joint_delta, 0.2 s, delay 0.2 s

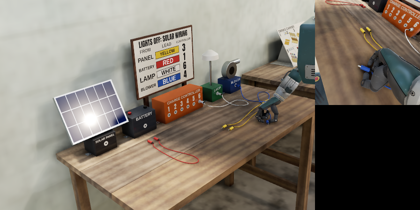R joints 17 81 -76 115 -5 -5 85, 300 -224 -4, -12 32 -94, 92 38 1, 13, tips 17 27 106, 18 67 108, 6 44 74, -10 40 66, -21 39 59. Torso joints 780. Base. Camera -142 1358 770, 53 -76 -37, -84 -54 -8

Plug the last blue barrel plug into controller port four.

R496498504498497500501493t500505501i500495500m500500500r500500500l499500499 B500500500
